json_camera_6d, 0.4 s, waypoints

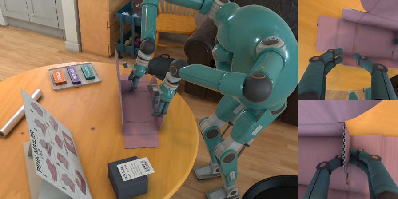R -91 -50 1639, -37 83 42, -19 -50 84, 0, tips 0 -6 144, 12 9 145, -12 7 141. L 26 41 1375, -37 66 65, -17 -74 66, 25, tips 0 22 145, 12 -21 146, -12 -21 146. Base. Camera 970, 4 -80 -60
{"right": {"position": [-0.091, -0.050, 1.639], "rotation": [-0.911, -0.229, -0.343, -0.191, -0.504, 0.842], "gripper": 0.000, "thumb": [0.000, -0.006, 0.144], "index": [0.012, 0.009, 0.145], "middle": [-0.012, 0.007, 0.141]}, "left": {"position": [0.026, 0.041, 1.375], "rotation": [-0.916, -0.131, -0.379, -0.166, -0.736, 0.656], "gripper": 0.025, "thumb": [0.000, 0.022, 0.145], "index": [0.012, -0.021, 0.146], "middle": [-0.012, -0.021, 0.146]}, "base": [0.000, 0.000, 0.000]}

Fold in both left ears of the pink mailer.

{"right": {"position": [-0.091, -0.036, 1.655], "rotation": [-0.917, -0.215, -0.336, -0.187, -0.513, 0.838], "gripper": 0.000, "thumb": [0.000, 0.005, 0.139], "index": [0.012, 0.001, 0.142], "middle": [-0.012, 0.005, 0.143]}, "left": {"position": [0.024, 0.061, 1.360], "rotation": [-0.977, -0.056, -0.205, -0.065, -0.840, 0.539], "gripper": 0.027, "thumb": [0.000, 0.022, 0.145], "index": [0.012, -0.021, 0.146], "middle": [-0.012, -0.021, 0.146]}, "base": [0.000, 0.000, 0.000]}
